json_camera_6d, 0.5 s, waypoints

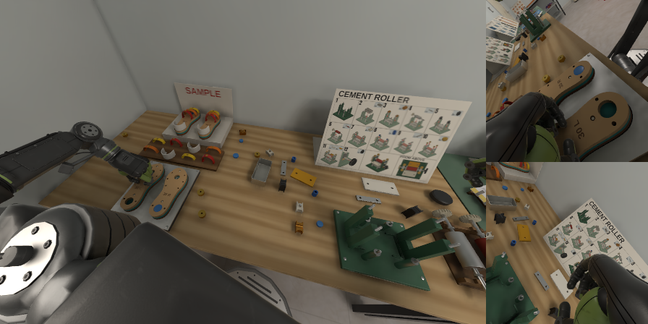R 472 64 319, 1 67 75, -21 -73 65, 10, tips 17 29 106, 17 65 108, 7 44 74, -10 40 66, -21 39 60. L -365 81 597, 0 66 75, -97 -17 15, 9, tips 18 -30 105, 18 -64 106, 7 -44 72, -10 -40 64, -21 -39 58. Base. Head 29 49. Camera 534, 0 -66 -75
{"right": {"position": [0.472, 0.064, 0.319], "rotation": [-0.978, 0.160, -0.134, -0.208, -0.729, 0.652], "gripper": 0.010, "thumb": [0.017, 0.029, 0.106], "index": [0.017, 0.065, 0.108], "middle": [0.007, 0.044, 0.074], "ring": [-0.010, 0.040, 0.066], "little": [-0.021, 0.039, 0.060]}, "left": {"position": [-0.365, 0.081, 0.597], "rotation": [-0.231, 0.727, -0.647, -0.973, -0.172, 0.154], "gripper": 0.009, "thumb": [0.018, -0.030, 0.105], "index": [0.018, -0.064, 0.106], "middle": [0.007, -0.044, 0.072], "ring": [-0.010, -0.040, 0.064], "little": [-0.021, -0.039, 0.058]}, "base": [0.000, 0.000, 0.000], "head": [0.500, 0.851]}

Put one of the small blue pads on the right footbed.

{"right": {"position": [0.472, 0.064, 0.319], "rotation": [-0.978, 0.159, -0.134, -0.208, -0.729, 0.652], "gripper": 0.011, "thumb": [0.017, 0.029, 0.106], "index": [0.018, 0.065, 0.107], "middle": [0.007, 0.044, 0.074], "ring": [-0.010, 0.040, 0.066], "little": [-0.021, 0.039, 0.060]}, "left": {"position": [-0.365, 0.061, 0.574], "rotation": [-0.232, 0.727, -0.647, -0.973, -0.172, 0.155], "gripper": 0.014, "thumb": [0.017, -0.027, 0.107], "index": [0.017, -0.068, 0.108], "middle": [0.007, -0.044, 0.074], "ring": [-0.010, -0.040, 0.066], "little": [-0.021, -0.039, 0.059]}, "base": [0.000, 0.000, 0.000], "head": [0.498, 0.850]}
